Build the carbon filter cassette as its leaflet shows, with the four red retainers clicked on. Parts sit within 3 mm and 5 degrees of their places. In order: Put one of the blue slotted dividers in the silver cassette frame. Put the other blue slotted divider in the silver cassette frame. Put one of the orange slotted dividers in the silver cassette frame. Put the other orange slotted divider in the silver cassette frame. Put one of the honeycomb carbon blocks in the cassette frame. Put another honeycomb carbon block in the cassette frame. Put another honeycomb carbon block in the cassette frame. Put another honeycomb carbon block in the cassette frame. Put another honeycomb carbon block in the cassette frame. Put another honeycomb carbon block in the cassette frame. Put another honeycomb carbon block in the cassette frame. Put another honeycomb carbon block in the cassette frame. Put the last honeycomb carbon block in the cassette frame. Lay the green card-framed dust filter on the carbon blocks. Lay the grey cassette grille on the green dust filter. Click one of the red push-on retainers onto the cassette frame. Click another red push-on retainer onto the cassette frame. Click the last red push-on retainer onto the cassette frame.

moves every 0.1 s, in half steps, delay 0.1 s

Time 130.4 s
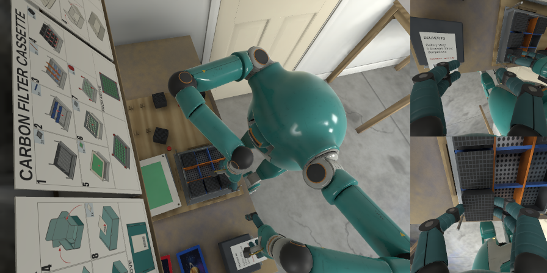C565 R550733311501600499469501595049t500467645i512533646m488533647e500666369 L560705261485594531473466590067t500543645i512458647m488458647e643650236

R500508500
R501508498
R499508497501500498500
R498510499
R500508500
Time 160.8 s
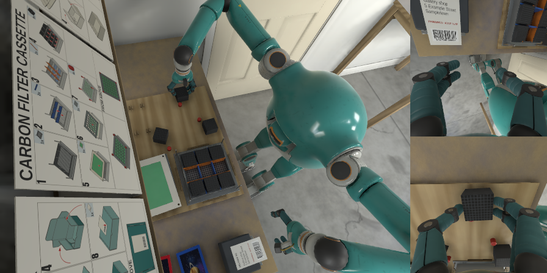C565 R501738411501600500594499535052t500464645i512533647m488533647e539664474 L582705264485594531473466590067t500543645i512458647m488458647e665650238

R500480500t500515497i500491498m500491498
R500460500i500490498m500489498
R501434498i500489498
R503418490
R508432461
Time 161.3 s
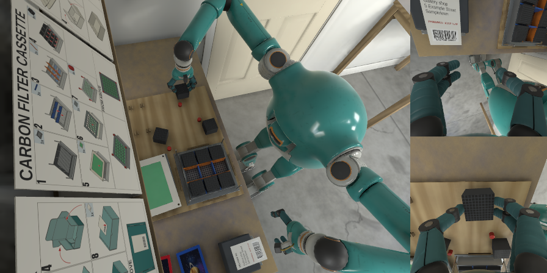C565 R500730411500600499594500535049t500467645i512533646m488533647e541662475 L582705264485594531473466590067t500543645i512458647m488458647e665650238

R512456429498502499500e458498464
R513478409497502501500e446496448
R515492401
R515500401497502501500
R514500398
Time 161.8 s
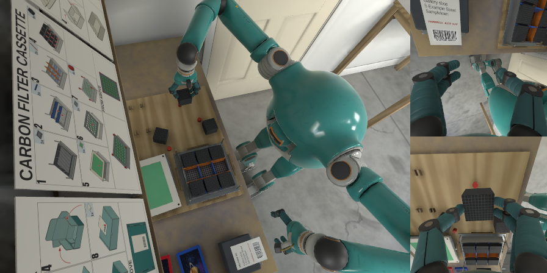C565 R504719393500600498594501534049t500467645i512533646m488533647e530661464 L582705264486594531473466590067t500543645i512458647m488458647e665650238

R514500398497502501500
R516500399496500503500e455498416
R515498401496500503500e462498420
R515498401496502503500e466498416
R516500399e470502413
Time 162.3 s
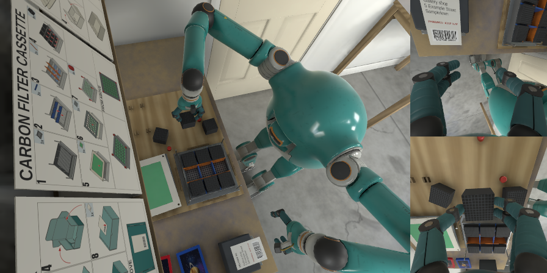C565 R509719365499600496594502533049t500467645i512533646m488533647e517662443 L582705264486594531473466590067t500543645i512458647m488458647e665651238

R516500399496502503500e477500405
R513498400e484498409
R513498400496500503500e490498406
R516500399495500502500
R516502404
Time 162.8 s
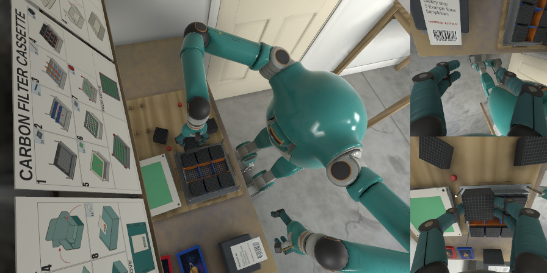C565 R513719338498600494595504532049t500467645i512533646m488533647e511662417 L582705264485594531473466590067t500543645i512458647m488458647e665651238

R513510418496502503500
R509526437
R505530466
R501524489
R501514498
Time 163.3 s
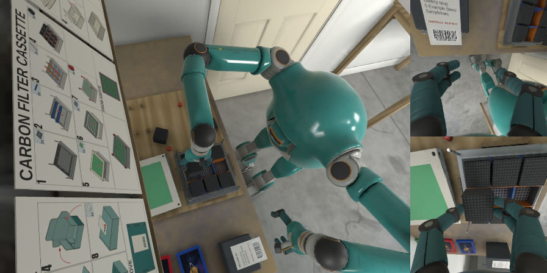C565 R517723319497600492595505531049t500467645i512533646m488533647e512665399 L582705264485594531473466590067t500543645i512458647m488458647e665651238

hold
hold
hold
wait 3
R500502500
R499506497
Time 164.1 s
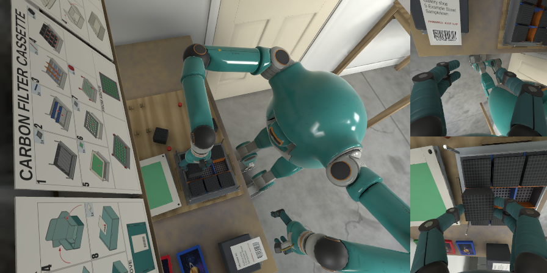C565 R517725318497600492595506531049t500467645i512533646m488533647e511666398 L582705264485594531473466590067t500543645i512458647m488458647e665651238

R499508497498500499500
R499508497
R499508497
R500510496
R500510496499500497500
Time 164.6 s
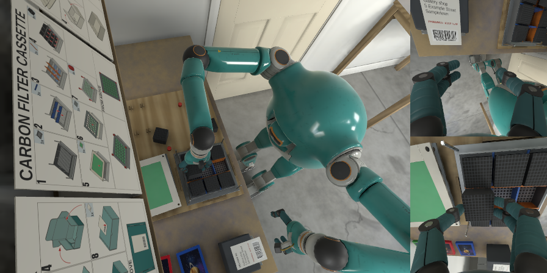C565 R517727317497600491595505530049t500467645i512533646m488533647e511667398 L582705264485594531473466590067t500543645i512458647m488458647e665651238

R500510496
R501508498
R503506504
R503506504
R499506502501500498500
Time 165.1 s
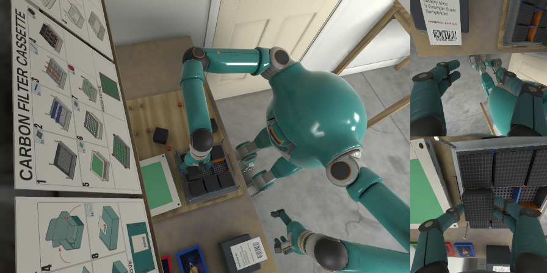C565 R517729317499600490595504530049t500467645i512533646m488533647e511669398 L582705264485594531473466590067t500543645i512458647m488458647e665651238

R498506499503500499500
R498506499503500499500
R498508499504500497500
R499508497506500497500
R499508497508500498500
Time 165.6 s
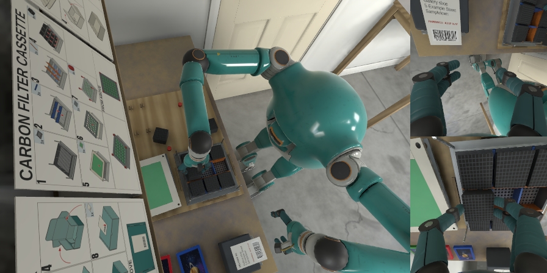C565 R517731317500600493595502530049t500467645i512533646m488533647e511670397 L582705264485594531473466590067t500543645i512458647m488458647e665651238

R497508496506500497500
R497508496506500497500
R499508497
R500508500
R500510500
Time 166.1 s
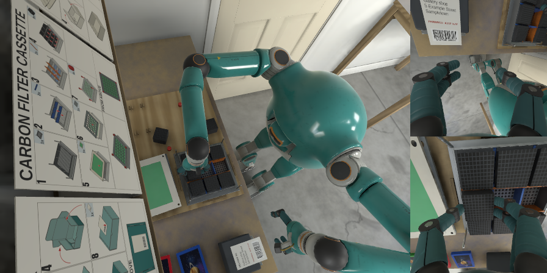C565 R517734316503600498595498531049t500467645i512533646m488533647e512671393 L582705264485594531473466590067t500543645i512458647m488458647e665651238

R498510499
R498510499
R500508500
R500508500501500498500
R500506500
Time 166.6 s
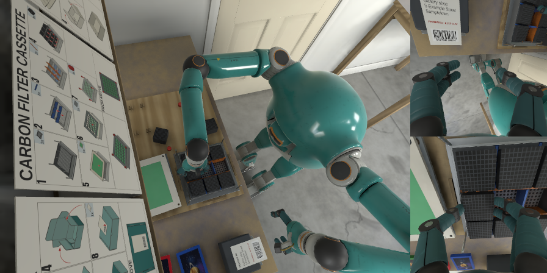C565 R517736316503600498595498531049t500467645i512533646m488533647e512672392 L582705264485594531473466590067t500543645i512458647m488458647e665651238

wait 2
R500500500t500510499i500492499m500492499
Rt500503500i500497500m500497500
Rt500499500i500501500m500501500
Rt500498500i500502500m500502500
Rt500497500i500503500m500503500
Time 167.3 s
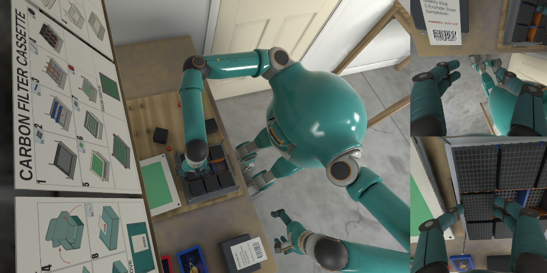C565 R517737316503600499595497531051t500465646i512534647m488534647e512673392 L582705264485594531473466590067t500543645i512458647m488458647e665651238

Rt500496500i500504500m500504500
Rt500493500i500506500m500506500
hold
hold
Ri500502500m500502500
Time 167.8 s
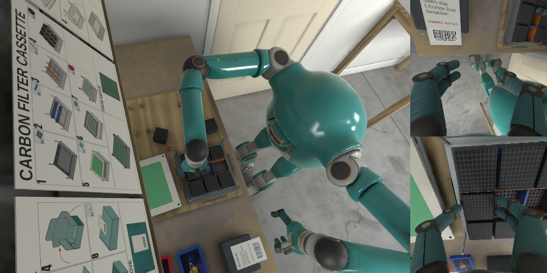C565 R517737316503600499595497531064t500459646i512540646m488540647e512673392 L582705264485594531473466590067t500543645i512458647m488458647e665651238

R500498500
R500480500
R501460503
R505444516
R511440538
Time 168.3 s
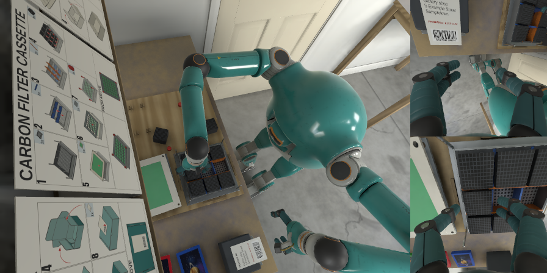C565 R517731317503600499595497531067t500457646i512541646m488541647e512671393 L582705264485594531473466590067t500543645i512458647m488458647e665651238

R522464564500498500500e494466561
R530494587e493482580
R533508598502498501500
R531512597
R533512598503498499500
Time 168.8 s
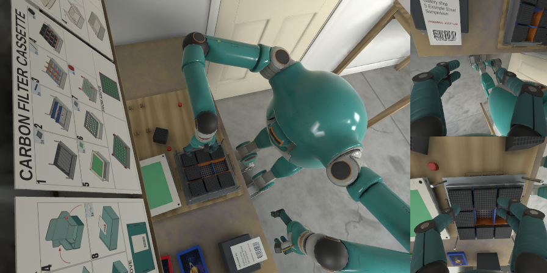C565 R523725337502600499595499532067t500457646i512541646m488541647e510664410 L582705264485594531473466590067t500543645i512458647m488458647e665650238

R533510598503496499500
R533510598
R531512594
R527518581503498499500
R523522567
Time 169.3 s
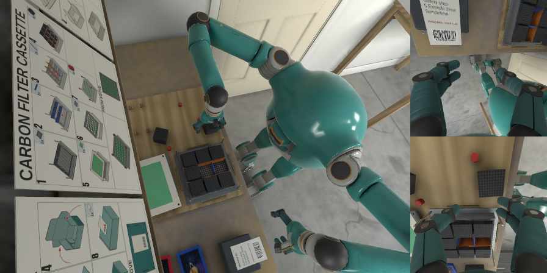C565 R531728363501600499594499534067t500457646i512541646m488541647e513664435 L582705264485594531473466590067t500543645i512458647m488458647e665650238

R515522544500498500500
R508520523
R502512508
hold
R500500500
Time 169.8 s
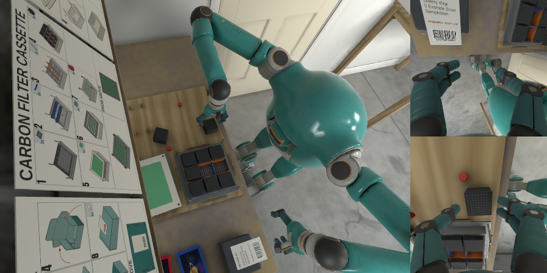C565 R534733372501600499594500535067t500457646i512541646m488541647e517666445 L582705264485594531473466590067t500543645i512458647m488458647e665650238

hold
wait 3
R501512498t500505500i500495500m500495500
R501524498500498500500
R501524498t500505500i500495500m500495500e497506494
R501518498t500505500i500495500m500495500
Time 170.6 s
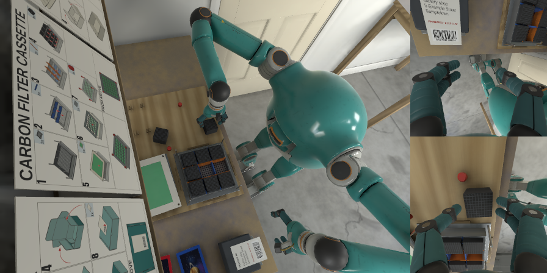C565 R534735372501600500594499535061t500460646i512538646m488538647e516667445 L582705264485594531473466590067t500543645i512458647m488458647e665650238

R501508498t500505500i500495500m500495500
Rt500505500i500495500m500495500
Rt500502500i500495500m500495500
Rt500505499i500497499m500496499
Rt500510498i500494499m500493499
R500498500t500515496i500491498m500490498
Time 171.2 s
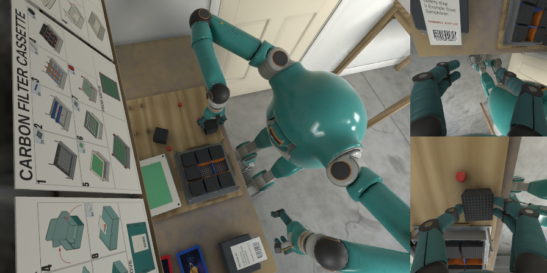C565 R534738371501600500593499536051t500465646i512533646m488533647e516668444 L582705264485594531473466590067t500543645i512458647m488458647e665651238

R500482500
R500460500t500514497i500489498m500489498
R501436498
R504422493
R508432468
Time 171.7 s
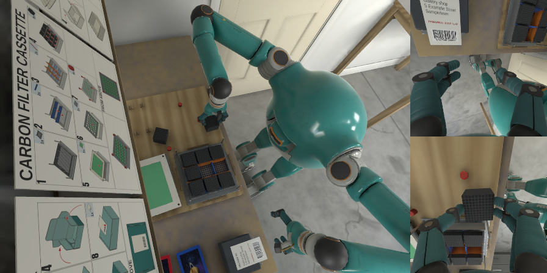C565 R534727371501600500593500536049t500467645i512533646m488533647e517664445 L582705264485594531473466590067t500543645i512458647m488458647e665651238

R516452438497502501500e483476436
R518474417496504503500e477480412
R519492410496504503500e480486403
R521498407495502502500
R521500407494502503500
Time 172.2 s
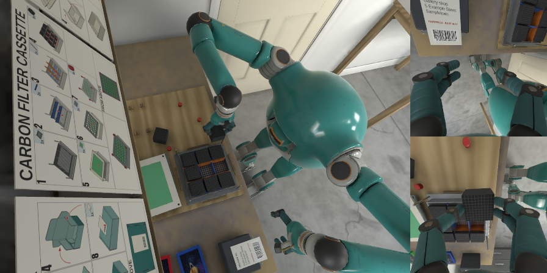C565 R539719352499600497594501534049t500467645i512533646m488533647e513658427 L582705264486594531473466590067t500543645i512458647m488458647e665650238

R519498406494504503500
R520502409494504503500
R517512423494502503500
R512524445
R507528470497502501500
